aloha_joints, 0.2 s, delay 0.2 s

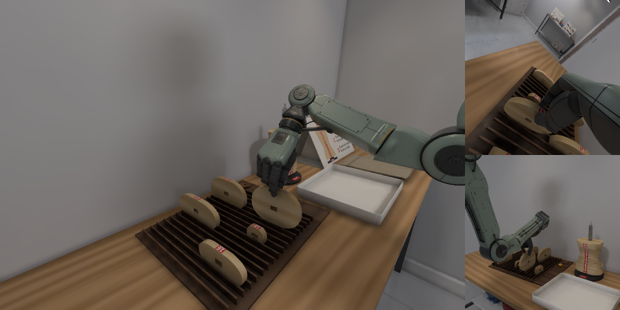R joints 10 8 104 39 -105 -83, 510 49 135, 8 -1 -100, 11 99 0, 1, tips 19 42 149, 23 70 150, 8 53 81, -13 49 73. Torso joints 741. Camera 285 552 416, 57 -76 -31, -81 -59 -2
[0.175, 0.132, 1.809, 0.678, -1.836, -1.444, 0.01, 0.019, 0.042, 0.149, 0.023, 0.070, 0.150, 0.008, 0.053, 0.081, -0.013, 0.049, 0.073, 0.741]

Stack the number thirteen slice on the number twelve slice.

[0.228, 0.144, 1.861, 0.813, -1.830, -1.448, 0.00, 0.021, 0.062, 0.142, 0.025, 0.051, 0.142, 0.008, 0.053, 0.077, -0.013, 0.050, 0.069, 0.741]
